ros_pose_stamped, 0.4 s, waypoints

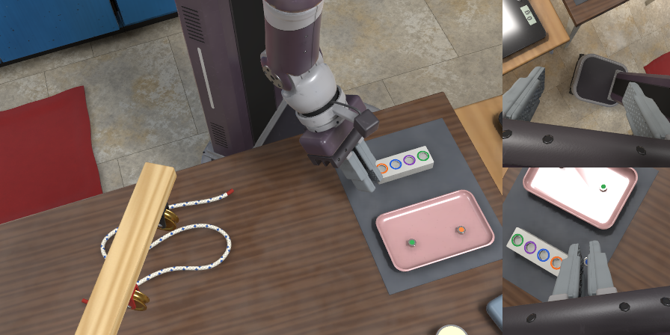R 335 -389 51, 53 -7 -84, -12 -99 0, 11. L 360 4 290, -9 -42 -90, -98 -11 15, 94. Camera 527 -905 965, -33 43 -84, 87 48 -10
right_pose: {position: {x: 0.3353, y: -0.3890, z: 0.0514}, orientation: {x: 0.958, y: -0.058, z: 0.280, w: 0.019}}
right_gripper: {position: 0.0107}
left_pose: {position: {x: 0.3598, y: 0.0040, z: 0.2902}, orientation: {x: 0.739, y: -0.636, z: 0.106, w: 0.196}}
left_gripper: {position: 0.0940}

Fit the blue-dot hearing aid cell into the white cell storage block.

right_pose: {position: {x: 0.3553, y: -0.3382, z: 0.0540}, orientation: {x: 0.960, y: 0.019, z: 0.280, w: -0.005}}
right_gripper: {position: 0.0089}
left_pose: {position: {x: 0.3601, y: 0.0048, z: 0.2901}, orientation: {x: 0.739, y: -0.636, z: 0.107, w: 0.196}}
